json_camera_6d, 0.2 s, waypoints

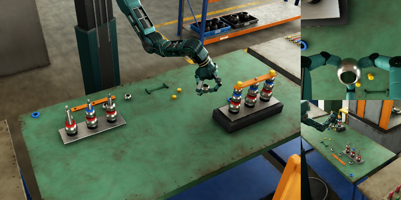R 254 -40 1478, 0 79 61, -100 -5 6, 38, tips 0 -30 138, 22 13 135, -22 13 135. Base. Camera 1806, 0 -79 -62
{"arm": {"position": [0.254, -0.040, 1.478], "rotation": [-0.080, 0.611, -0.788, -0.997, -0.047, 0.065], "gripper": 0.038, "thumb": [0.000, -0.030, 0.138], "index": [0.022, 0.013, 0.135], "middle": [-0.022, 0.013, 0.135]}, "base": [0.000, 0.000, 0.000]}

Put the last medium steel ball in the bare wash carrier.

{"arm": {"position": [0.216, -0.029, 1.438], "rotation": [-0.164, 0.608, -0.777, -0.987, -0.105, 0.126], "gripper": 0.023, "thumb": [0.000, -0.025, 0.136], "index": [0.014, 0.008, 0.131], "middle": [-0.015, 0.009, 0.131]}, "base": [0.000, 0.000, 0.000]}
